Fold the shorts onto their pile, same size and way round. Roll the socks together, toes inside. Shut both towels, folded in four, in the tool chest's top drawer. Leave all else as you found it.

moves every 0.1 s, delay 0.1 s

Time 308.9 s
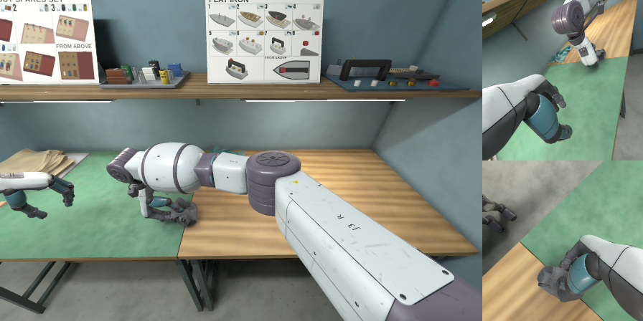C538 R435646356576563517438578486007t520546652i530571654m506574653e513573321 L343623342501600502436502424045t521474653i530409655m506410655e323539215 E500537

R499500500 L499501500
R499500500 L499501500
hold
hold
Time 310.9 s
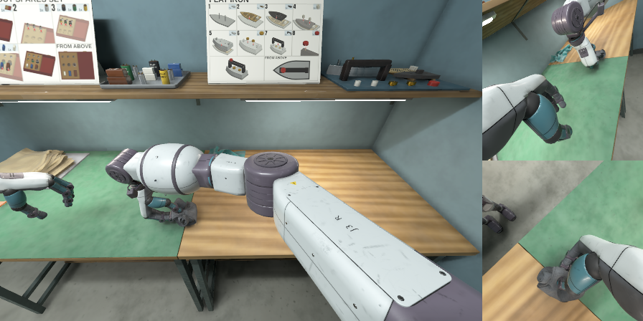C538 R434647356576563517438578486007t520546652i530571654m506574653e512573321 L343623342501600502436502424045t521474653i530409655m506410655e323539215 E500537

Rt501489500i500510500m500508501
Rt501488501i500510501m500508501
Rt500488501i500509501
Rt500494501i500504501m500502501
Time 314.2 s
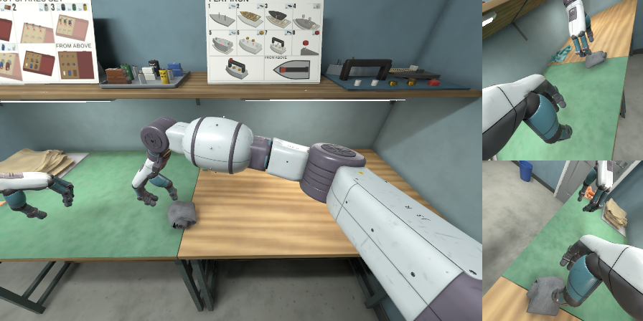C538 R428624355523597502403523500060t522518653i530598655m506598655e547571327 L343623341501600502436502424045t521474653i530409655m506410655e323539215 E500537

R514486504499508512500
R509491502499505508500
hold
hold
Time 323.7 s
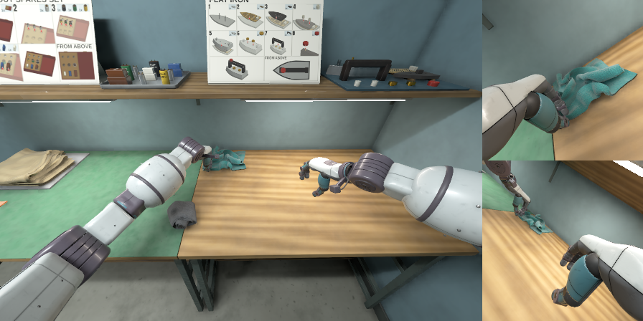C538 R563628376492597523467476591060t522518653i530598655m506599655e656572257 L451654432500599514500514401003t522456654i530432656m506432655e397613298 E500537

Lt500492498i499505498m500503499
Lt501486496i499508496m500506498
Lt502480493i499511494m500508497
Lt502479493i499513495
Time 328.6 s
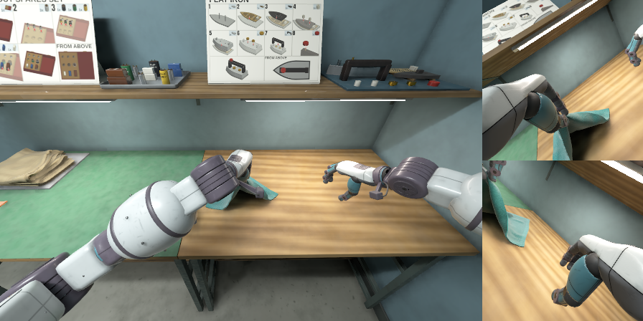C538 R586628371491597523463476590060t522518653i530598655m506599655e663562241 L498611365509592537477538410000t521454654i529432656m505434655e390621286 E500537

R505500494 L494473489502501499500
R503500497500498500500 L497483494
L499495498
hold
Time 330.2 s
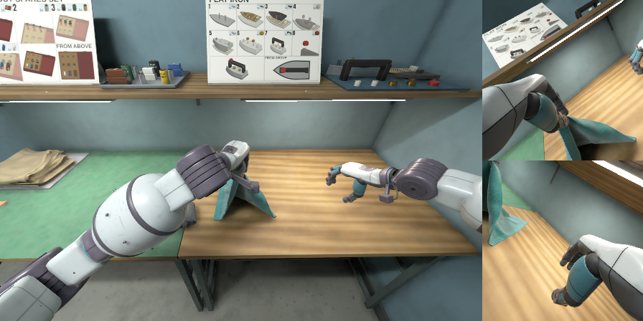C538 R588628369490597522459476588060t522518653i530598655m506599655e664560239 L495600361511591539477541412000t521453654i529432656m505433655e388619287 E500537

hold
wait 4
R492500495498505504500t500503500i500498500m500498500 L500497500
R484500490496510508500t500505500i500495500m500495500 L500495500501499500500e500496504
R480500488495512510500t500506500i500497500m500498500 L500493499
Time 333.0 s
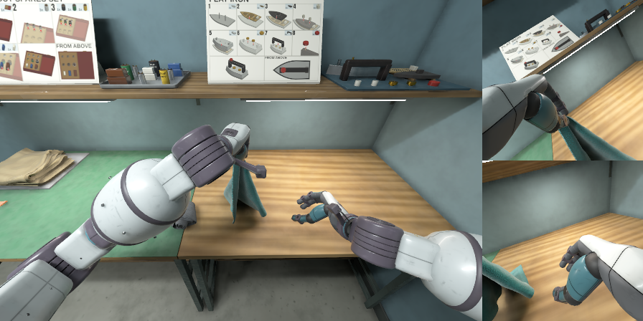C538 R546631347440571537553500585050t521523653i530593654m506593655e659581239 L496585361510588546481547414000t521453654i529432656m505433655e392614294 E500537

hold
hold
hold
R500500500
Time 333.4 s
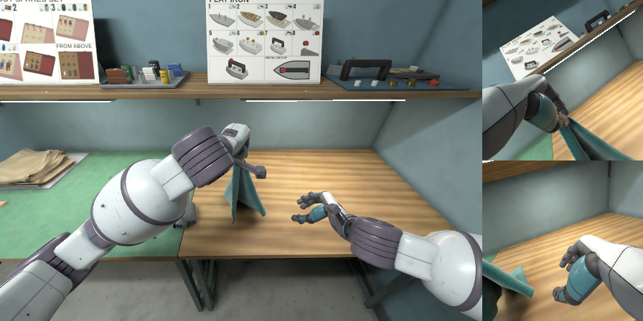C538 R546631347440571538553500585050t521523653i530593654m506593655e659580240 L496585361510588546481547414000t521453654i529432656m505433655e392614294 E500537

hold
hold
hold
hold
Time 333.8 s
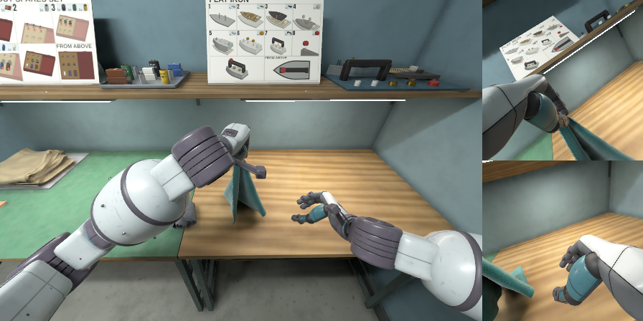C538 R546631347440571538553500585050t521523653i530593654m506593655e659580240 L496585361510588546481547414000t521453654i529432656m505433655e392614294 E500537

hold
hold
hold
hold
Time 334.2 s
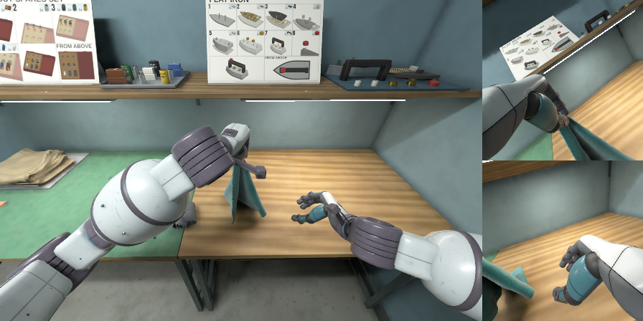C538 R546631347440571537553500585050t521523653i530593654m506593655e659580240 L496585361510588546481547414000t521453654i529432656m505433655e392614294 E500537

hold
hold
hold
hold
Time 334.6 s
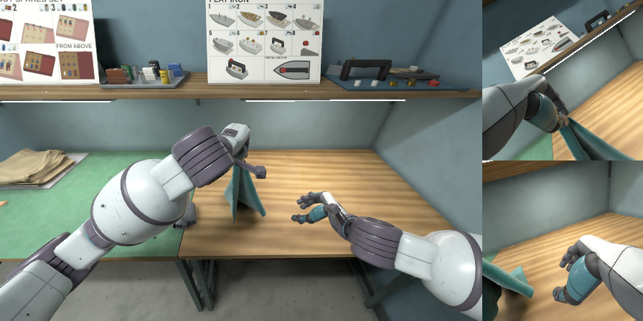C538 R546631347440571537553500585050t521523653i530593654m506593655e659580240 L496585361510588546481547414000t521453654i529432656m505433655e392614294 E500537

hold
hold
R488502504500501500500t500498500i500502500m500502500
R477504507500502500500t500494500i500506500m500505500
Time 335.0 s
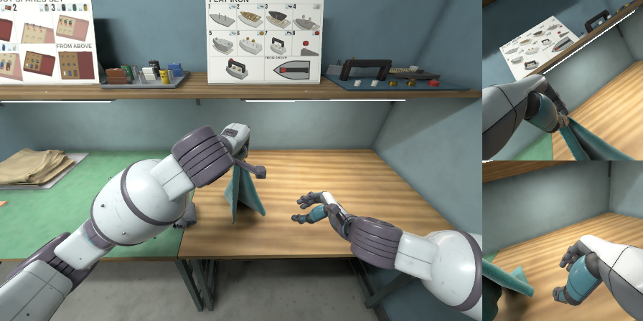C538 R546631347440571538553500585050t521523653i530593654m506594655e659580240 L496585361510588546481547414000t521453654i529432656m505433655e392614294 E500537

R472505509500502500500t500492500i500508500m500508500
R473504510500502500500m500506500
R473504509500503500500
R473504509500503500500e478525524
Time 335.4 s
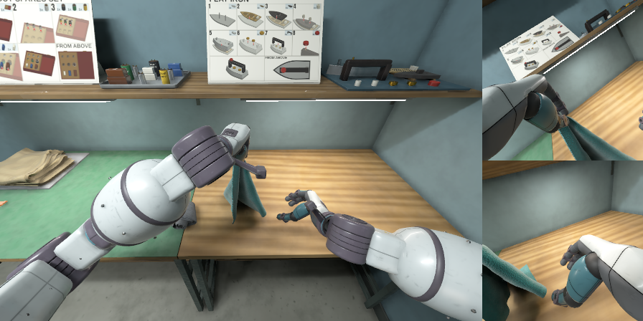C538 R535633351441571539556500583065t521516653i530601654m506601655e652592248 L496585361509588546481547414000t521453654i529432656m505433655e392614294 E500537

R473504509500502500500
R474505509500502500500
R479509509
R485513508
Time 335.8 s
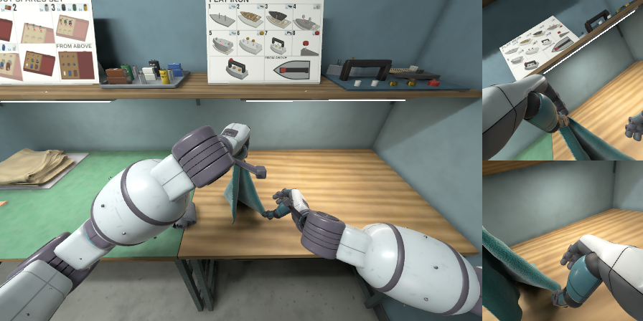C538 R523635355442571541558500581066t521515653i530601654m506601655e642603258 L496585361509588546481547414000t521453654i529432656m505433655e392614294 E500537

R488515508
R489515508e488510508
R488515508e488509509
R489514508
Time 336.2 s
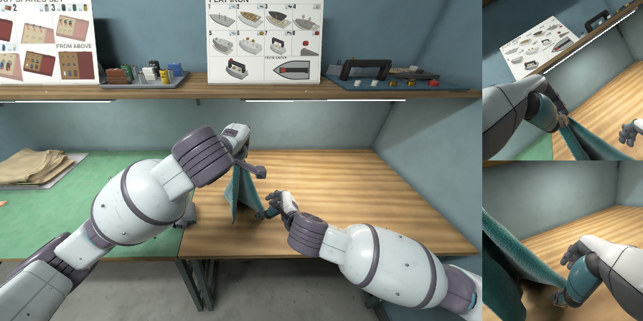C538 R518642359443571541558500581066t521515653i530601654m506601655e636609262 L496585361509588546481547414000t521453654i529432656m505433655e392614294 E500537

R493508505
hold
R500500500
hold
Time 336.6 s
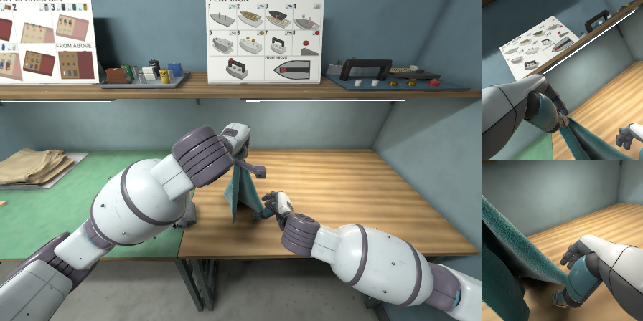C538 R515644361442571541558500581066t521515653i530601654m506601655e633611264 L496585361510588546481547414000t521453654i529432656m505433655e392614294 E500537

hold
hold
hold
R501500500
hold
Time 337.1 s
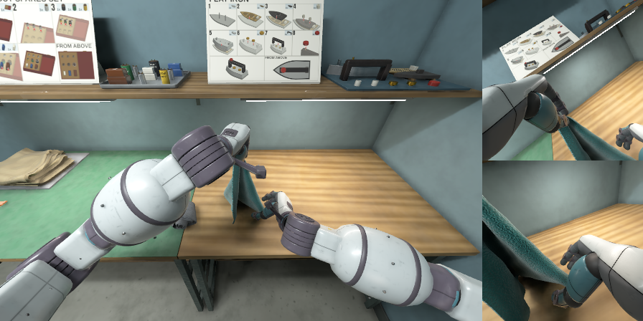C538 R515644361442571541558500581066t521515653i530601654m506601655e633612264 L496585361510588546481547414000t521453654i529432656m505433655e392614294 E500537

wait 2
R500499500t500505500i500496500m500496500
R500497499t500508500i500493500m500493500
R500496499t500511500i500490500m500490500
R500496499t500501500i500499500m500499500
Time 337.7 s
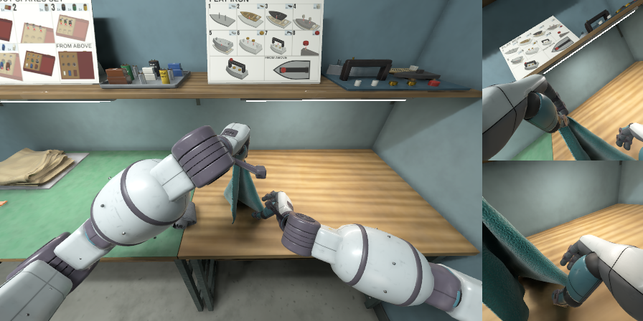C538 R515644361442571541559500581059t521519653i530598654m506598655e633611264 L496585361510588546481547414000t521453654i529432656m505433655e392614294 E500537

Rt500506500i500497500m500498500
Rt500498500m500498500
Rt500503500i500495500m500495500
Rt500503500i500495500m500495500
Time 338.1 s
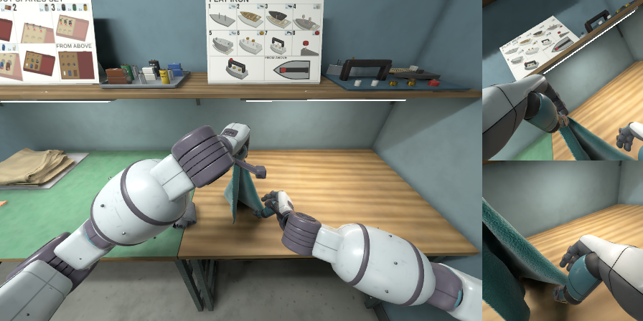C538 R515643360443571541559500581048t521525653i530593654m506593655e633611264 L496585361510588546481547414000t521453654i529432656m505433655e392614294 E500537

R500499500i500496500m500495500
Rt500504500i500495500m500495500
Rt500503500i500496500m500495500
Rt500503500i500496500m500495500
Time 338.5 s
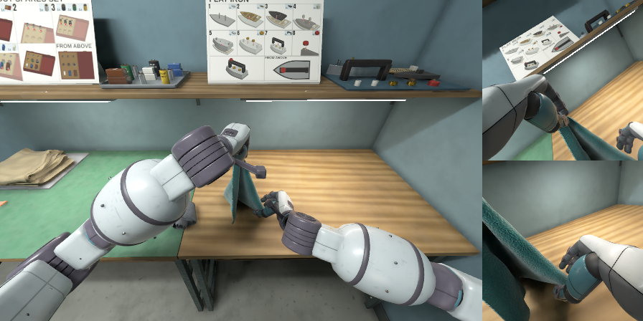C538 R515643360442571541558500581040t522527653i530587654m506587655e633611264 L496585361510588546481547414000t521453654i529432656m505433655e392614294 E500537

Rt500504500i500496500m500495500
Rt500504500i500496500m500495500
Rt500504500i500496500m500495500
Rt500504500i500495500m500495500
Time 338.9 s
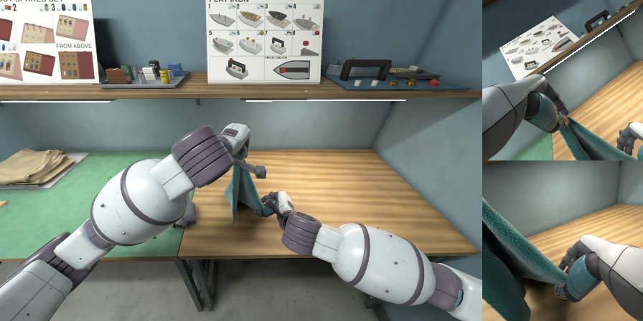C538 R515643360442571541558500581030t522531653i530582654m506581655e633611264 L496585361510588546481547414000t521453654i529432656m505433655e392614294 E500537

Rt500504500i500495500m500495500
Rt500504500i500495500m500495500
Rt500504500i500495500m500494500
Rt500504500i500495500m500494500
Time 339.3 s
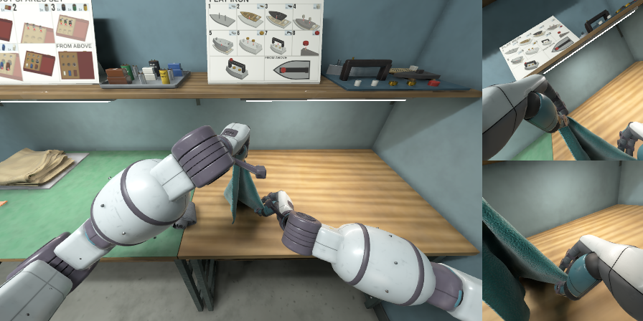C538 R515643360442571541558500581018t522536653i530576655m506574655e633611264 L496585361510588546481547414000t521453654i529432656m505433655e392614294 E500537

Rt499504500i500495500m500494500
Rt499504500i500495500m500494500
Rt500505500i500495500m500494500
Rt500505500i500495500m500494500
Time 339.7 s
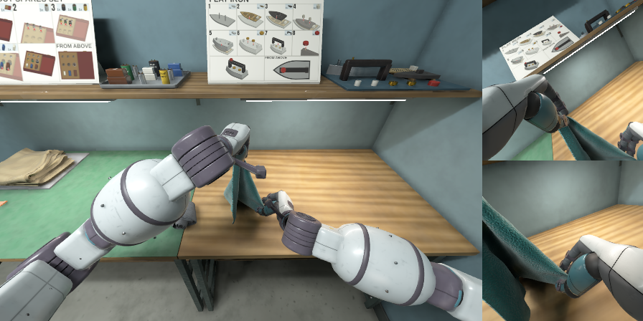C538 R515643360442571541558500581009t521540653i530571655m506568655e633611264 L496585361510588546481547414000t521453654i529432656m505433655e392614294 E500537

Rt500505500i500494500m500494499
Rt500507500i500493500
Rt500503500i500492499
Rt501514496i499490496m501494497
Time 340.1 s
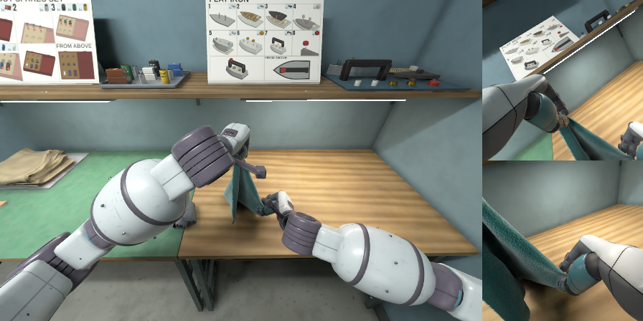C538 R515643360442571541558500581004t521541654i530567656m506564656e633611264 L496585361510588546481547414000t521453654i529432656m505433655e392614294 E500537

Rt502524492i499484494m501491496
Rt503531489i498481492m501489494
hold
hold
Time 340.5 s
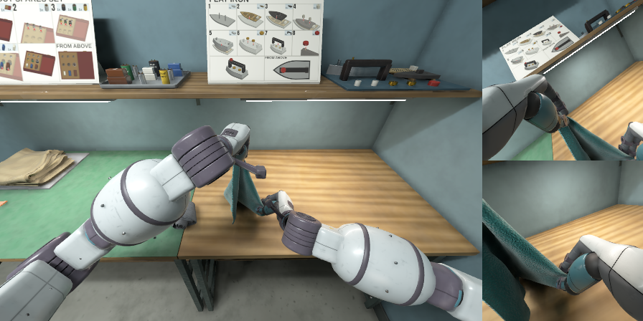C538 R515643360442571541558500581002t520542654i527565655m506564656e633611264 L496585361510588546481547414000t521453654i529432656m505433655e392614294 E500537

hold
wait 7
R511491501499497494500 L499499500500499500500
R522482502498493488500
R527478503498491486500e521463504 L499499500500498500500
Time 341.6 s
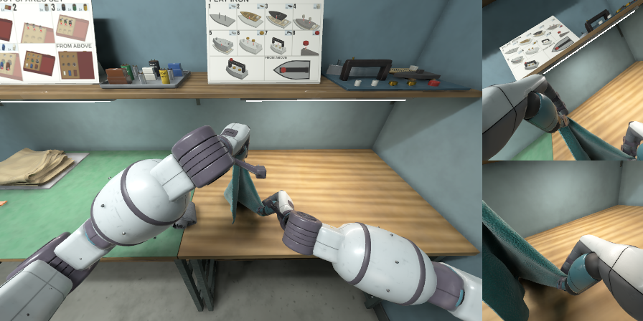C538 R517641360444573540557499582002t519542654i525565655m505564656e635609264 L495585361509588546482547414000t521453654i529432656m505433655e392614294 E500537

R526479502498491486500e520464503 L499500500499498500500
R522480502499492487500e516470502 L498499500
R519482501500493489500e513476500 L498500500500499500500
R517482501500493489500 L498499500500499500500
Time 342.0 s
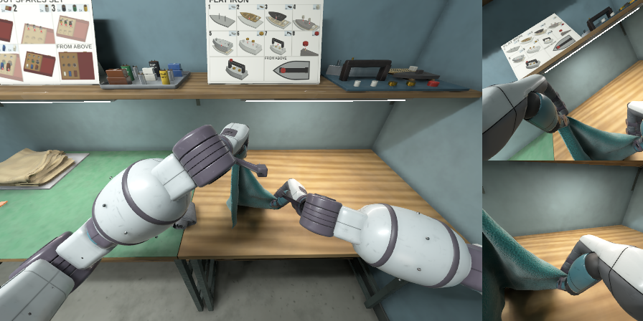C538 R529632361457585532544489589002t520542654i525565655m505564656e644593265 L495585361508589545484546413000t521453654i529432656m505433655e392614294 E500537

R517482501500493489500 L500500500500499500500
R517482501500493489500 L500499500500499500500
R517483500500493489500 L499500500499499500500
R515481500501494490500 L499499500499499500500
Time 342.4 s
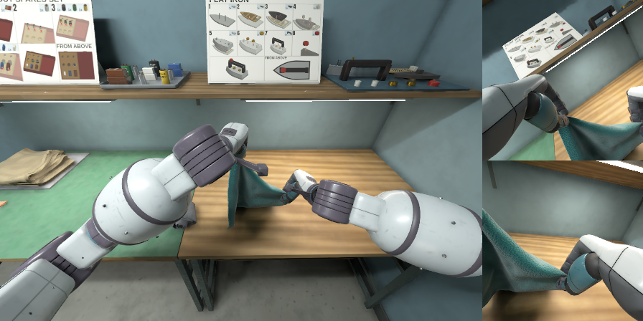C538 R537626361467590528533483593002t520542654i525565655m505564656e647586265 L494585361508589546485546413000t521453654i529432656m505433655e393614295 E500537

R513479500502494490500 L499499500500498500500
R512478500503494490500e506482499 L499499500
R512478500503495490500e505482500 L499500500500499501500
R512479500502495489500
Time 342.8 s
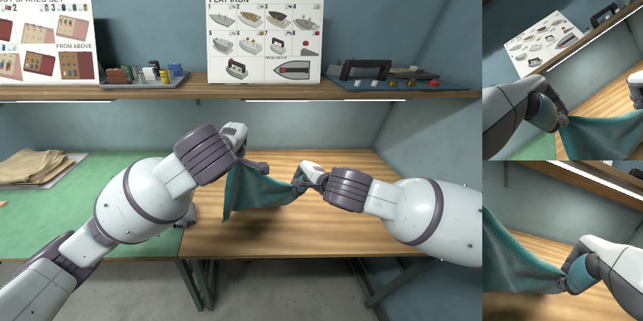C538 R543617361479594528521476595002t520542654i525565655m505563656e651578264 L494585361507589545487546412000t521453654i529432656m505433655e393614295 E500537

R512478500502495489500 L499499500499499500500
R511474500503495489500 L498499500
R509469500504495488500 L498499500500498500500
R508468499504496487500 L498500500500498500500
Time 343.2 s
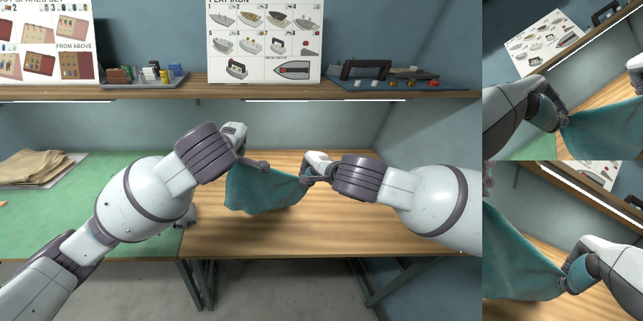C538 R549607361492595531509470595002t521542654i525565655m505563656e653572263 L493585361506589544488545411000t521453654i529432656m505433655e394614295 E500537

R507468499504496487500e500484506 L499499500500498500500
R505470500503497488500e501485507 L498499500
R503470500503498490500e499489508 L498499500499499500500
R501471500504499492500e497490509 L498500500499498500500
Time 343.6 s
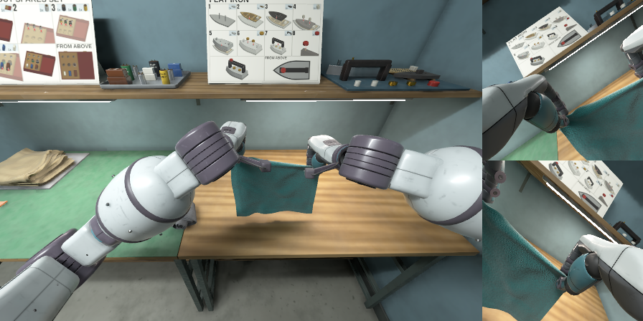C538 R553593361508593537497463593002t521542654i525566655m505563656e653566266 L493584361505589545490545411000t521454654i529432656m505433655e395614296 E500537

R501473500504499493500 L498499500
R501484500502500495500 L499500500500499501500
R501494500 L499500500e498496501
Le497497501
